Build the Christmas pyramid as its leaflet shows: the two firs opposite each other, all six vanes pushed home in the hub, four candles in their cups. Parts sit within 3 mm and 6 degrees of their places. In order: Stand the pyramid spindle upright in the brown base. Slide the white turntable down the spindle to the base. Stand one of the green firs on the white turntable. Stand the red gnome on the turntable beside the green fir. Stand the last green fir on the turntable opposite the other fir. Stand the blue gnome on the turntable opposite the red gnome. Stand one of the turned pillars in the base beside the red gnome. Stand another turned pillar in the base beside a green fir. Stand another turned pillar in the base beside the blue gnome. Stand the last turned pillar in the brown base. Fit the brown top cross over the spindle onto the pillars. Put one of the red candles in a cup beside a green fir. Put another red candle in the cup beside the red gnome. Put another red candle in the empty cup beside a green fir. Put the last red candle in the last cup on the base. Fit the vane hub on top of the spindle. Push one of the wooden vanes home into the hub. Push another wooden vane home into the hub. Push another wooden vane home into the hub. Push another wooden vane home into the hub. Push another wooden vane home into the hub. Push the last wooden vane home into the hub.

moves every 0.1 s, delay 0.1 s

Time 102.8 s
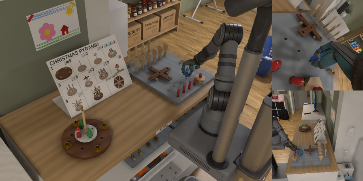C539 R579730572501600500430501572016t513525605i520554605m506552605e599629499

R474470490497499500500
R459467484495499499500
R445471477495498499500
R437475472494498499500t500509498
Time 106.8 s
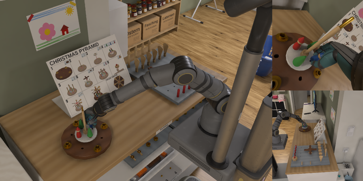C539 R455723464498600498432500573015t512524604i520553605m505552605e546641452

hold
R501499501
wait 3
R501500501501500500500
R501501501501500499500
R501502501
R501503501501500499500
R501504501501500499500
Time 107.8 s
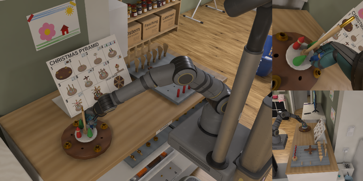C539 R455723464499600499432500573015t512524604i520553605m505552605e546641452

R501505501
R500506501
R500506501
R500506501
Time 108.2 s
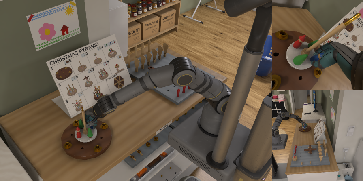C539 R455725464499600500432500573015t512524604i520553605m505552605e545642451

R500506501
hold
hold
hold
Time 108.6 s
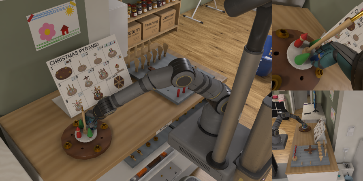C539 R455727464500600500432500573015t512524604i520553605m505552605e544643451

hold
Rt500506498i499497499m500497499
Rt500502500i500499500m500499500
Rt500499500i500501500m500501500
Rt500499500i500502500
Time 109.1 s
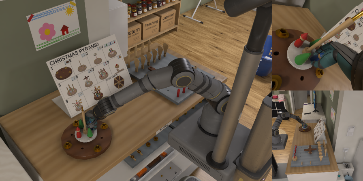C539 R455727464500600500432500573016t512524604i520553605m505552606e544643451

Rt500498500i500502500m500502500
Rt500498500i500503500m500503500
Rt500495500i500506500m500507500
Rt500494500i500506500m500509500
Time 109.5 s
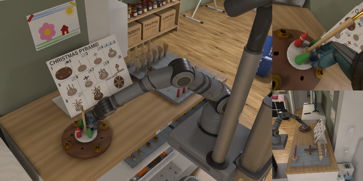C539 R455727464500600500432500573020t512522605i520556605m505554606e544643451

Ri500505500
hold
hold
hold
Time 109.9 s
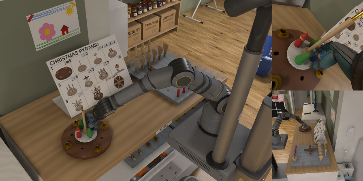C539 R455727464500600500432500573034t512516605i520562605m505563606e544643451

R501498501
R501488501
R501475501
R500460501
R501449504
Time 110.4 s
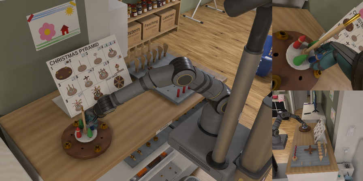C539 R455723464499600500432500573034t512516605i520562605m505563606e545642451

R504447518
R509452537500501500500
R514464555501502500500
R517475567t501502500i500498500m500498499
